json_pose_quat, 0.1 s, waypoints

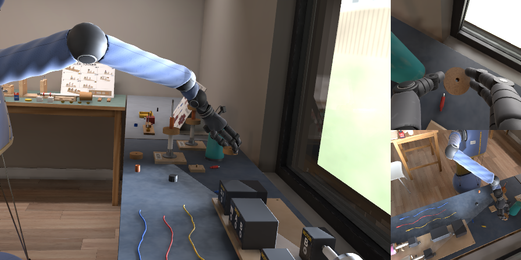R 1110 -169 101, 62 19 -76, 42 -90 13, 49, tips 0 -36 176, 15 29 176, -15 42 178. Base. Camera 685 -1747 529, 17 96 -22, 99 -15 7
{"arm": {"position": [1.110, -0.169, 0.101], "rotation": [0.016, -0.911, -0.227, -0.345], "gripper": 0.049, "thumb": [0.000, -0.036, 0.176], "index": [0.015, 0.029, 0.176], "middle": [-0.015, 0.042, 0.178]}, "base": [0.000, 0.000, 0.000]}

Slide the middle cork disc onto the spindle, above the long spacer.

{"arm": {"position": [1.035, -0.177, 0.170], "rotation": [0.004, -0.921, -0.193, -0.339], "gripper": 0.035, "thumb": [0.000, -0.027, 0.174], "middle": [-0.015, 0.029, 0.176]}, "base": [0.000, 0.000, 0.001]}
